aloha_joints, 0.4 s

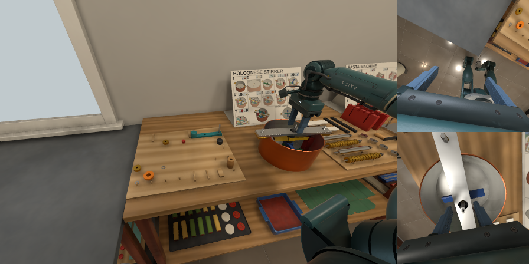R joints 115 81 -112 75 -88 94 -77, 409 -587 144, -1 -2 -100, 94 -33 -1, 49. L joints 130 64 -89 125 -53 109 -113, 291 248 310, 0 0 -100, 0 -100 0, 110. Torso joints 335. Base. Head -24 36. Camera 109 -36 478, 74 -33 -59, -41 -91 0
[2.274, 1.120, -1.559, 2.175, -0.926, 1.904, -1.973, 1.00, 2.004, 1.406, -1.951, 1.315, -1.540, 1.645, -1.338, 0.44, 0.335, 0.000, 0.000, 0.000, -0.419, 0.630]

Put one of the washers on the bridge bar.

[2.274, 1.120, -1.559, 2.174, -0.927, 1.903, -1.974, 1.00, 2.081, 1.344, -1.981, 1.477, -1.492, 1.682, -1.236, 0.28, 0.335, 0.000, 0.000, 0.000, -0.421, 0.630]
